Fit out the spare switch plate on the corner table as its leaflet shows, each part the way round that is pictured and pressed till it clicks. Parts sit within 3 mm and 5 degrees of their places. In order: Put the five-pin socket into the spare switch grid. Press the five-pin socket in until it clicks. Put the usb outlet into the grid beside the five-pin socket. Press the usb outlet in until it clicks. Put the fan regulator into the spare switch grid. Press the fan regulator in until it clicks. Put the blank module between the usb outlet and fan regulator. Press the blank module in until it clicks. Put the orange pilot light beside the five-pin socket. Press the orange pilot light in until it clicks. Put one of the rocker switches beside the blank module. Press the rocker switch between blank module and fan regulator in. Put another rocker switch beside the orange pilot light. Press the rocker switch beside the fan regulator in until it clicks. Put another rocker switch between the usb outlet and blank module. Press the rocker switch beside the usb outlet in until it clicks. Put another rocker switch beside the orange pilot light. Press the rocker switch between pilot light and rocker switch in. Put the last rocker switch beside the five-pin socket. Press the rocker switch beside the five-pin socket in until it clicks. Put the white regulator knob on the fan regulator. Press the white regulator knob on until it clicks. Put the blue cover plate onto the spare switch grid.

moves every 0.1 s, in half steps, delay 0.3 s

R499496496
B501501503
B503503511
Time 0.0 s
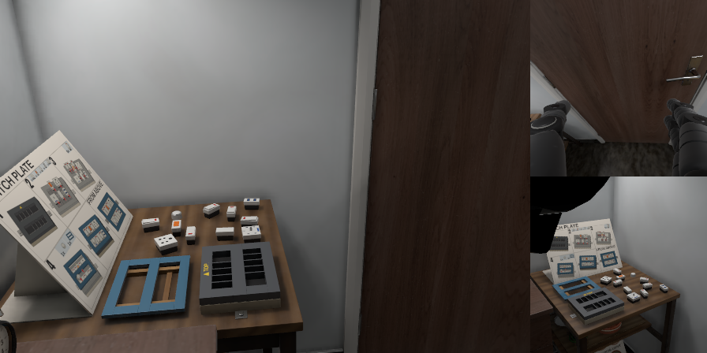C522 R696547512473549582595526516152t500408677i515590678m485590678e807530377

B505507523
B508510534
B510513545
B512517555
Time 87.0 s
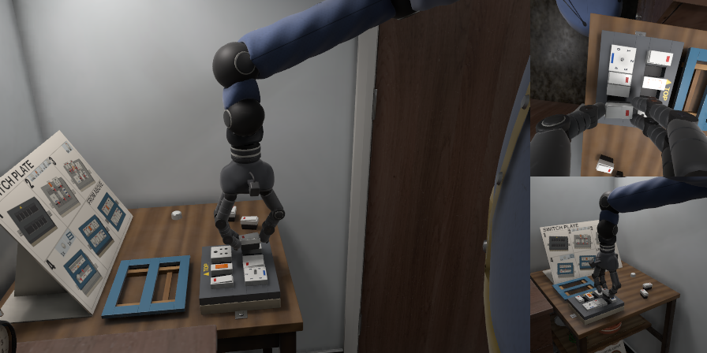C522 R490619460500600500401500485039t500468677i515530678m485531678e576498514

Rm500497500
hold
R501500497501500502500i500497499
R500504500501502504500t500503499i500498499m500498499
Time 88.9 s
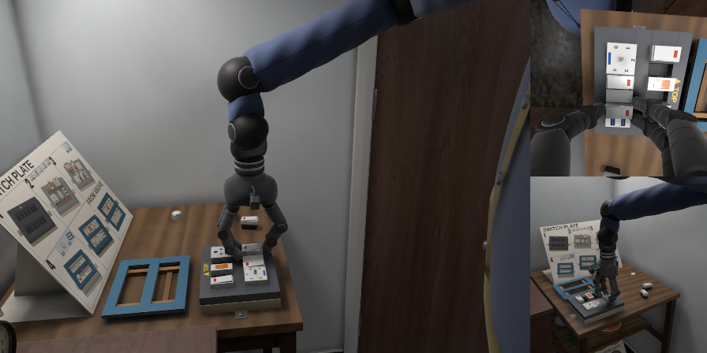C522 R491625460499600500401499490040t500468677i515530678m485531678e577501513

hold
Rt500499500
Rt500499500i500501500
R501496497t500499500i500501500
R501490497
R501482497
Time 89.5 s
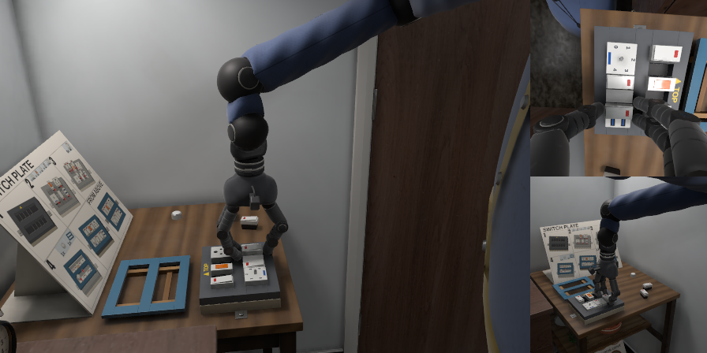C522 R491626460499600500401499490046t500465677i515534678m485534678e577501513

R499472498
R495466498501500502500
R483468494499500509500
R471478492498500516500
R466488494499500520500
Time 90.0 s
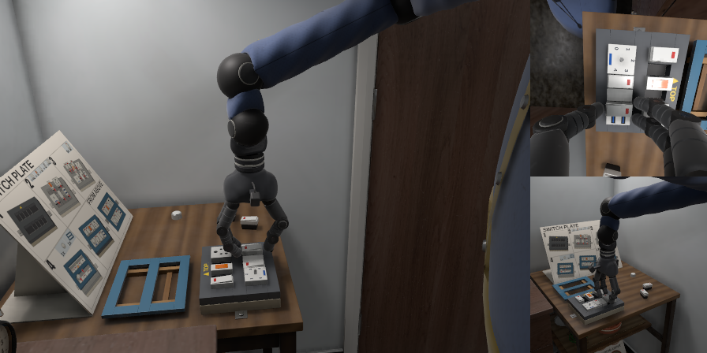C522 R491624460499600500401499490047t500465677i515534678m485534678e577500513

R468492495499498520500e527500502
R481500495e518502502
R492508497e509504501
R499516496499500503500e508510499
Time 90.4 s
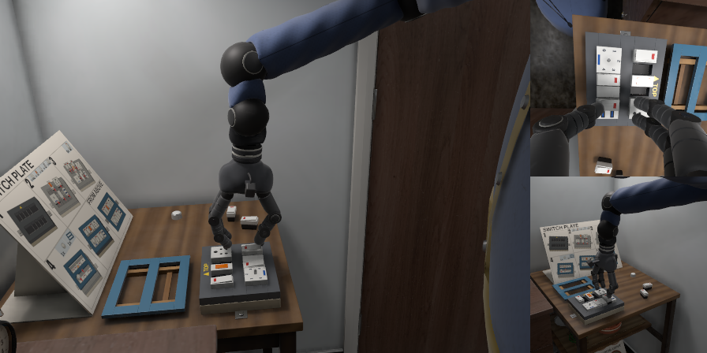C522 R485618460489599499401489490047t500464677i515534678m485534678e580499514

R501520497t500499500e508510499
R502520499
R501522497t500498501
R501524497t500497501
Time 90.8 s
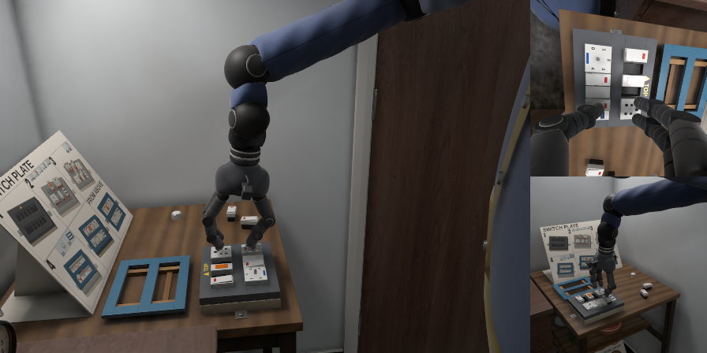C522 R482620459484599498402484489047t500465676i515534678m485534678e582500514

R501522497
Rt500496502
Rt500495503
hold
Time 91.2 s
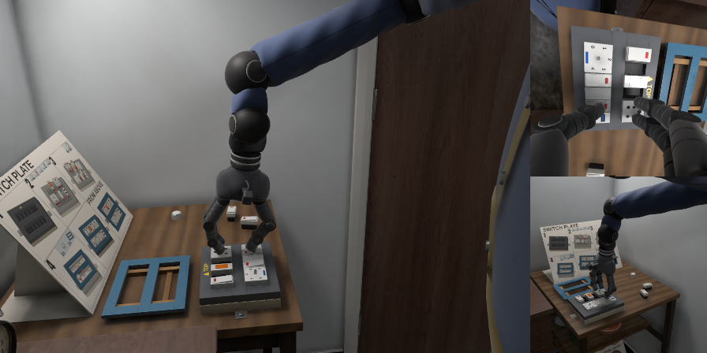C522 R482622459485599498402485489045t500466675i515534678m485534678e581501514

Rt500494504
R501516497t500491504i500503500m500503500
R501496497t500490504
R501472502500496506500t500489503
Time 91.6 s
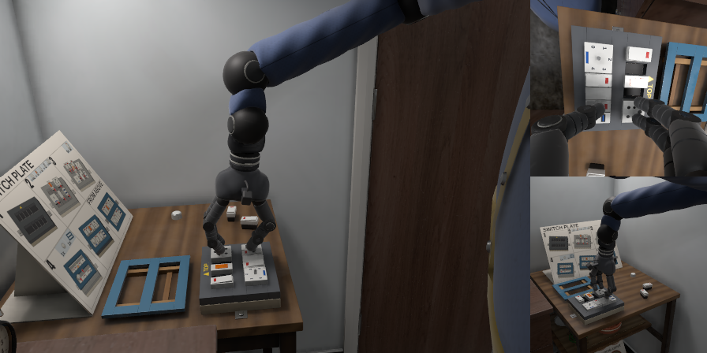C522 R482622459486599498402486489045t500466675i515534678m485534678e580501514

R499448526503482503500t500490502
R494436556506462500500t500499499
R490458583509446496500t500504498e515466505
R486490598510438494500t500505498e503476503
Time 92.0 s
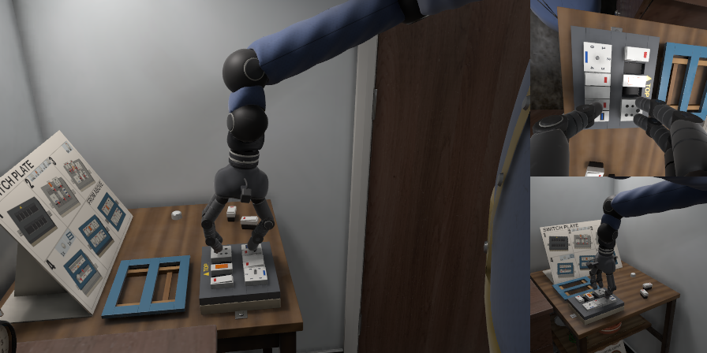C522 R482620460485599498402485489055t500459679i515537678m485536678e581500514

R484508607510432492500e496486501
R482514608508432493500e489490500
R484518603508434493500t500501500
R484518603508432493500
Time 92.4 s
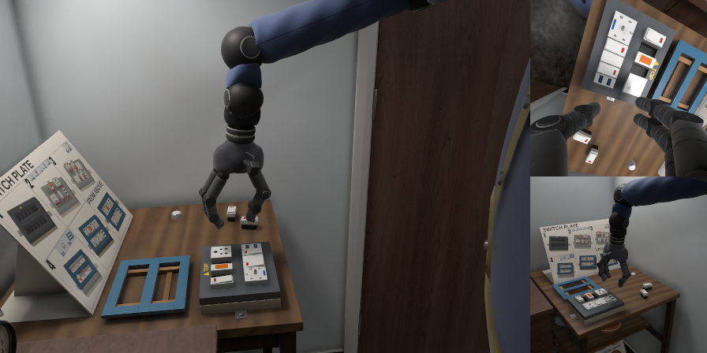C522 R480613476488599499411488455055t500460677i515537678m485537678e585493515

R485518600508432493500
R485518600506434493500
R486518596506438493500e461496494
R487516582505446496500e459494494
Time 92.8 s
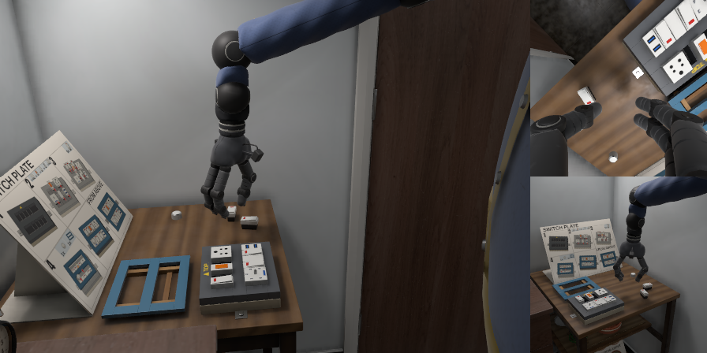C522 R477616496493600498439494421053t500461677i515537678m485537678e581492515

R490510562505458496500
R495506543503472497500
R496500519502484499500
hold
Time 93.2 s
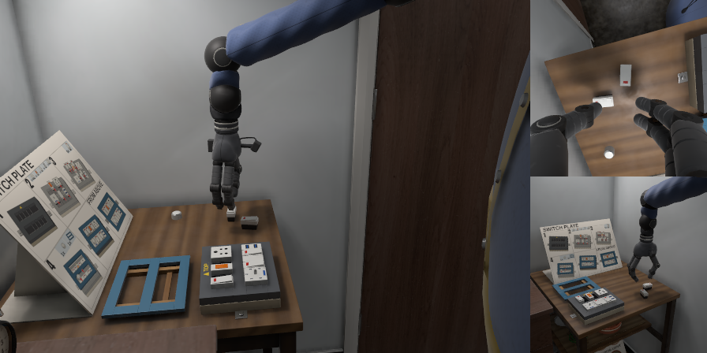C522 R474621519498600499484499401053t500461677i515537678m485537678e574490514

R501496497503500501500
hold
R501500497
R504516499502502499500
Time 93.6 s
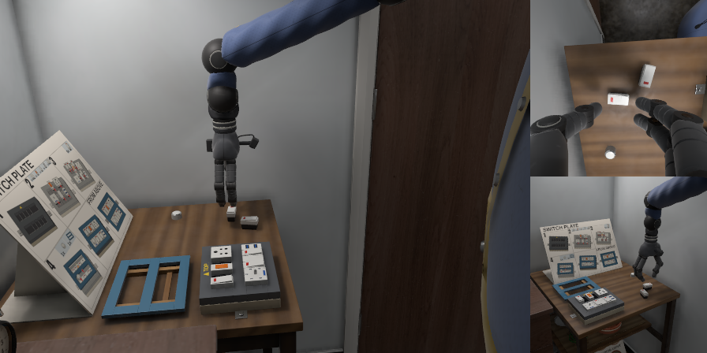C522 R473623525499600499499499400053t500461677i515537678m485537678e571490514

R508536499
R508546499
R505540496500502500500
R500528496
